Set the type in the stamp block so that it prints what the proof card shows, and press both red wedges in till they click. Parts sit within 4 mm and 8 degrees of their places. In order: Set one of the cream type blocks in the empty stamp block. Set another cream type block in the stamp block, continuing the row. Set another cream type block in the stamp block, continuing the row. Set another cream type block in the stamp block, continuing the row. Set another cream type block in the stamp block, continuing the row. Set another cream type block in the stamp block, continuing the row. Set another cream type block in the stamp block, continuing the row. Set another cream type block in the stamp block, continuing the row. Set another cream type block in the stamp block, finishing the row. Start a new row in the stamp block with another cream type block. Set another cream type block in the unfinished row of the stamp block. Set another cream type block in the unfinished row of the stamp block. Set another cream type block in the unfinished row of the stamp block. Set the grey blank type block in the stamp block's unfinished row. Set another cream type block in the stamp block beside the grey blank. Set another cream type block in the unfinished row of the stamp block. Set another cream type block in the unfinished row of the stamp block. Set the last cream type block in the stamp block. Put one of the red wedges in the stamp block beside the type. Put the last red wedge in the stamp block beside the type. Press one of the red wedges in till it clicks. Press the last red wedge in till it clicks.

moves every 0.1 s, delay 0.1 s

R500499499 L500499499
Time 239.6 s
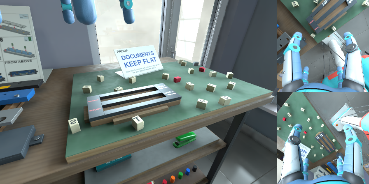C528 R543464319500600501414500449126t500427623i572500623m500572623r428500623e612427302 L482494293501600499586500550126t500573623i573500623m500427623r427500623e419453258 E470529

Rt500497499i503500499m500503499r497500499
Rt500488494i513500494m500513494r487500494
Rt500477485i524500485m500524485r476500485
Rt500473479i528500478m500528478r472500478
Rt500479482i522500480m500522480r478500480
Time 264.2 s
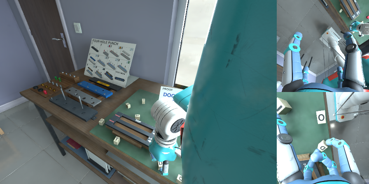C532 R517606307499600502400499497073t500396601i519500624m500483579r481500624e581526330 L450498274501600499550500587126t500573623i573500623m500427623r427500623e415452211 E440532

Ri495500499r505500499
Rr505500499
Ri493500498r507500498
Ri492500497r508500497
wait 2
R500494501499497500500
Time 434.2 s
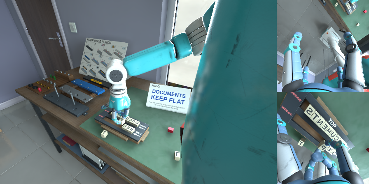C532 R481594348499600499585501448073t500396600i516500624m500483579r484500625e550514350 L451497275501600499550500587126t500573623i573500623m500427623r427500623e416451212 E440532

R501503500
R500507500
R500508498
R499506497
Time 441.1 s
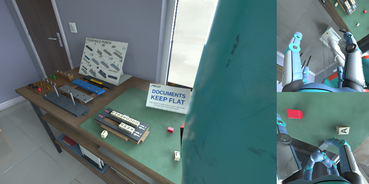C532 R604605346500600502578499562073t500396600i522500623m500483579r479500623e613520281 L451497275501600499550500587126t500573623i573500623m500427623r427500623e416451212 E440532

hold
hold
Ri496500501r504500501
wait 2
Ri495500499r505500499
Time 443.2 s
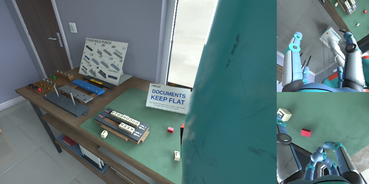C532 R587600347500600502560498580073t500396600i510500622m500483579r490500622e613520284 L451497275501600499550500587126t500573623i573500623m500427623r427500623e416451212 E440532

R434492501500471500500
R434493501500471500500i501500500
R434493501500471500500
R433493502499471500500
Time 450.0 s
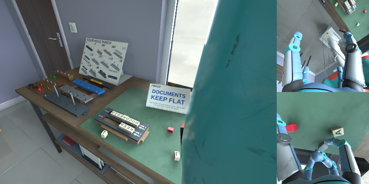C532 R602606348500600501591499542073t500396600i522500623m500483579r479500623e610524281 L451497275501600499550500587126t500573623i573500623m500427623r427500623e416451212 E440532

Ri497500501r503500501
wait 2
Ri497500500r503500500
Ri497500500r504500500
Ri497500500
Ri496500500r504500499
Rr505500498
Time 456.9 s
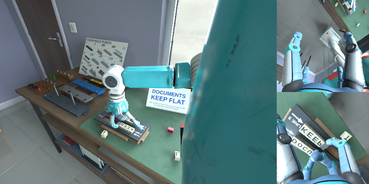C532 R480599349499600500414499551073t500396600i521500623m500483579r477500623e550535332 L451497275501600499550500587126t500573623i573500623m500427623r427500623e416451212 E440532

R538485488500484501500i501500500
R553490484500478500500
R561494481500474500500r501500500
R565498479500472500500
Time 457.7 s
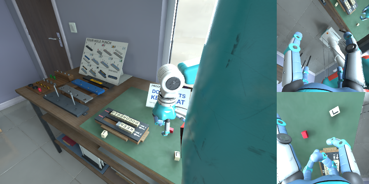C532 R526594335497600501401497484073t500396600i522500623m500483579r478500623e592515333 L451497275501600499550500587126t500573623i573500623m500427623r427500623e416451212 E440532

R567503480500472499500
R566503479499472500500
R563503480499473500500
R555503483500476500500
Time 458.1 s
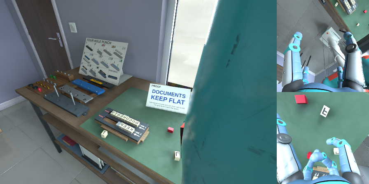C532 R554596327498600500417498444073t500396600i522500623m500483579r478500623e606494331 L451497275501600499550500587126t500573623i573500623m500427623r427500623e416451212 E440532

R545503486500481500500
R529502491500487500500
R516502495500493500500
hold
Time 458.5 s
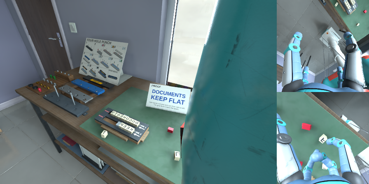C532 R571598322498600500434499425073t500396600i522500623m500483579r478500623e610483329 L451497275501600499550500587126t500573623i573500623m500427623r427500623e416451212 E440532

hold
R500499500
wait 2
R500503501
R500509501
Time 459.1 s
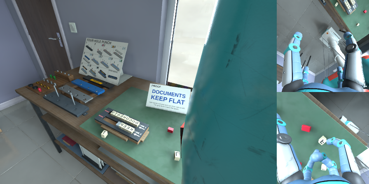C532 R572598321498600500435499424073t500396600i522500623m500483579r478500623e611483329 L451497275501600499550500587126t500573623i573500623m500427623r427500623e416451212 E440532

R500513501
R500515500
R500512500
R500508500
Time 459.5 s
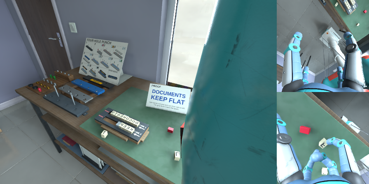C532 R572604322498600500434499425073t500396600i522500623m500483579r478500623e611488328 L451497275501600499550500587126t500573623i573500623m500427623r427500623e416451212 E440532

hold
hold
hold
Ri497500501r503500501
hold
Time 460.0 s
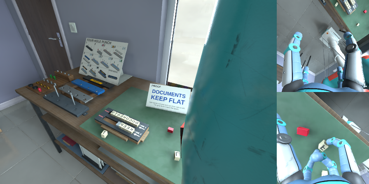C532 R571606322498600500434499425073t500396600i522500623m500483579r478500623e611491327 L451497275501600499550500587126t500573623i573500623m500427623r427500623e416451212 E440532

hold
Ri497500500r503500500
Ri496500500r503500500
Rr503500500
Ri496500499r504500500
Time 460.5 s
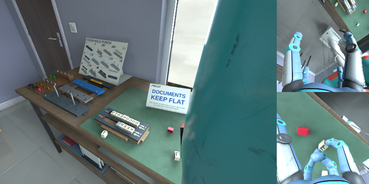C532 R571606322498600500434499425073t500396600i518500624m500483579r482500624e611491327 L451497275501600499550500587126t500573623i573500623m500427623r427500623e416451212 E440532

Ri495500498r504500499
Ri494500498r505500499
Rr506500498
Ri494500498
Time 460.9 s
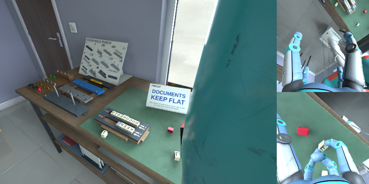C532 R571606322498600500434499425073t500396600i516500624m500483579r483500625e611490327 L451497275501600499550500587126t500573623i573500623m500427623r427500623e416451212 E440532

hold
hold
R498495500500501500500
R493491501500503500500e501497500
R481489505500508500500e498502502
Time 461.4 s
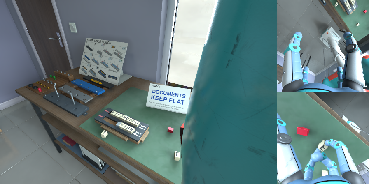C532 R571605322498600500434499425073t500396600i516500624m500483579r483500625e611490327 L451497275501600499550500587126t500573623i573500623m500427623r427500623e416451212 E440532

R468489509500513500500e494509504
R455489514500518500500
R446489517500522500500
R440490518500525500500
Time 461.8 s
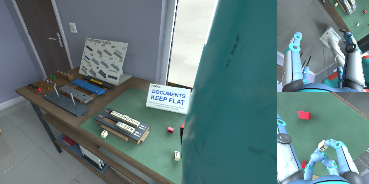C532 R558601326498600501422499438073t500396600i516500624m500483579r483500625e608493329 L451497275501600500550500587126t500573623i573500623m500427623r427500623e416451212 E440532

R438491518500526500500
R437491519500526500500
R437491519500526500500
R437492519500526500500
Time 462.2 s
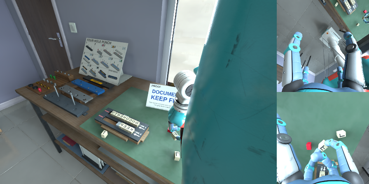C532 R532597333498600500404498472073t500396600i516500624m500483579r483500625e597509332 L451498275501600500550500587126t500573623i573500623m500427623r427500623e416451212 E440532

R438493519500526500500
R437494519500526500500
R437495519501526500500
R439497518501525500500
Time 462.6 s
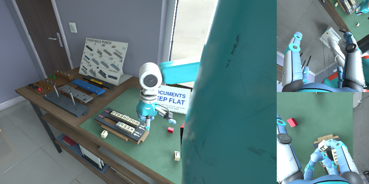C532 R505595341498600500401498511073t500396600i516500624m500483579r483500625e577525334 L451498275501600500550500587126t500573623i573500623m500427623r427500623e416451212 E440532

R443498517500524501500
R452499514500520501500
R462500511501516500500
R477501507501510500500
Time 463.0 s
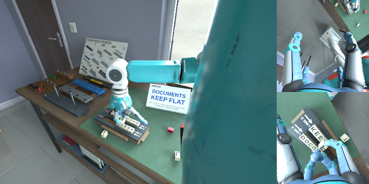C532 R481594348498600499410498544073t500396600i516500624m500483579r483500625e553532334 L451498275501600499550500587126t500573623i573500623m500427623r427500623e416451212 E440532

R489501504500505500500
R497500502
hold
R501499499
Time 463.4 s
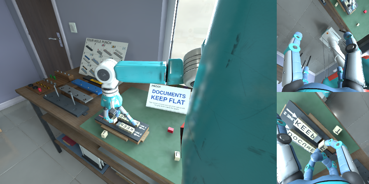C532 R474595350498600499415499553073t500396600i516500624m500483579r483500625e545533334 L451498275501600499550500587126t500573623i573500623m500427623r427500623e416451212 E440532

hold
hold
R501502500
R502505501
R503507501
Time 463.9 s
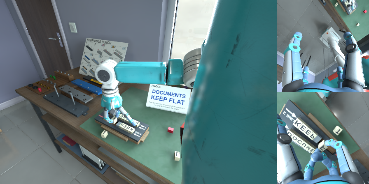C532 R474596350498600500415499553073t500396600i516500624m500483579r483500625e545533333 L451498275501600499550500587126t500573623i573500623m500427623r427500623e416451212 E440532

R503507502
R502506502
R502505501
R502505500
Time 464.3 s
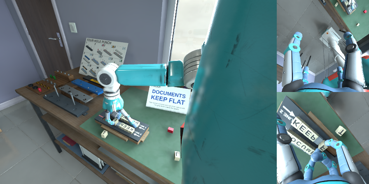C532 R475600351498600500415499553073t500396600i516500624m500483579r483500625e545534333 L451498275501600499550500587126t500573623i573500623m500427623r427500623e416451212 E440532

R502505499
hold
R501500499
hold
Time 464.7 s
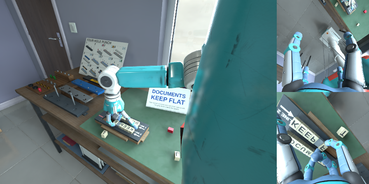C532 R475601351498600500415499553073t500396600i516500624m500483579r483500625e545534332 L451498275501600499550500587126t500573623i573500623m500427623r427500623e416451212 E440532

hold
Ri503500500r497500500
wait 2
Ri503500500r497500500
hold
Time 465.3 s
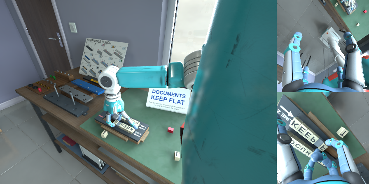C532 R475602351498600500415499553073t500396600i519500624m500483579r480500625e545534332 L451498275501600499550500587126t500573623i573500623m500427623r427500623e416451212 E440532

Ri503500500r498500500
hold
Ri501500499r499500499
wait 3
R502494499500498500500
R503489498500495500500
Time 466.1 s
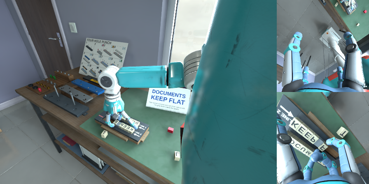C532 R475602351498600500415499553073t500396600i521500623m500483579r479500623e545534332 L451498275501600499550500587126t500573623i573500623m500427623r427500623e416451212 E440532

R508487495500488500500
R514488492500478500500
R521490488500468500500
R525492486500460500500
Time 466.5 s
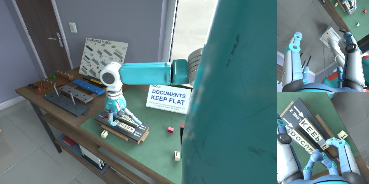C532 R478597349498600500407498536073t500396600i521500623m500483579r479500623e550532335 L451498275501600499550500587126t500573623i573500623m500427623r427500623e416451212 E440532

R529494483500453500500
R531496482500448500500
R532498481499446500500
R533499481499445500500
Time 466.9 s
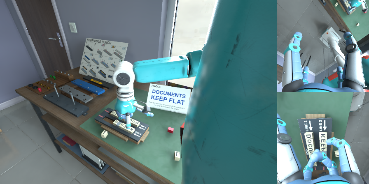C532 R490595343498600500405498470073t500396600i521500623m500483579r479500623e562525340 L451498275501600499550500587126t500573623i573500623m500427623r427500623e416451212 E440532

R533500481499445500500
R532500481500445500500
R532501481500446500500
R532501482500446500500
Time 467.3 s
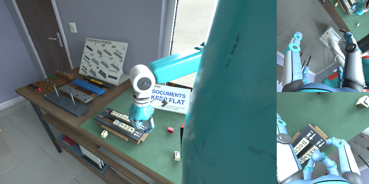C532 R503595335498600499457498410073t500396600i521500623m500483579r479500623e572515344 L451498275501600499550500587126t500573623i573500623m500427623r427500623e416451212 E440532

R532501482500445500500e513480506
R532501481500445500500e511482505
R532502480500445499500e508483505
R530502481500447499500e506485504
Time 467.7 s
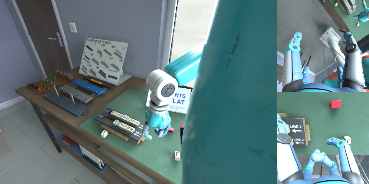C532 R517596327498600499536500407073t500396600i521500623m500483579r479500623e577506347 L451497275501600499550500587126t500573623i573500623m500427623r427500623e416451212 E440532

R528502483499450500500
R526502485499455500500
R521501487500464500500
R516501489500472500500
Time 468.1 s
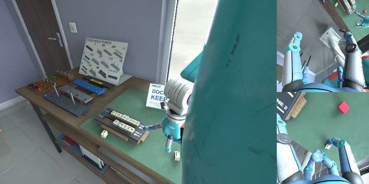C532 R529597319499600499589501455073t500396600i521500623m500483579r479500623e579500349 L451497275501600499550500587126t500573623i573500623m500427623r427500623e416451212 E440532

R510501494500483500500
R505500498500492500500
R502499499
hold
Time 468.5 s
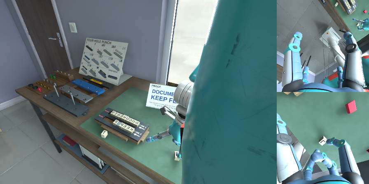C532 R533598316499600500598501482073t500396600i521500623m500483579r479500623e580498349 L451497275501600499550500587126t500573623i573500623m500427623r427500623e416451212 E440532

hold
R500504499
R500509499500501500500
R500513499
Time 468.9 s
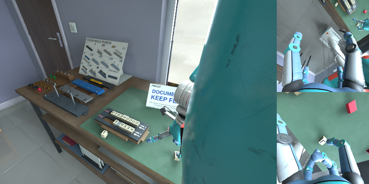C532 R533599316499600500598501482073t500396600i521500623m500483579r479500623e580499349 L451497275501600499550500587126t500573623i573500623m500427623r427500623e416451212 E440532

R500514499
R500512499
R500508499
hold
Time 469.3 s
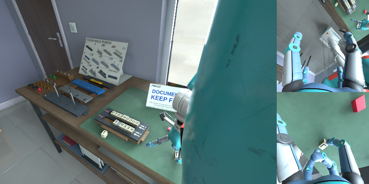C532 R533605316499600500598501482073t500396601i521500623m500483579r479500623e579504347 L451497275501600499550500587126t500573623i573500623m500427623r427500623e416451212 E440532

hold
hold
Ri497500501r503500501
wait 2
Ri497500500r504500500
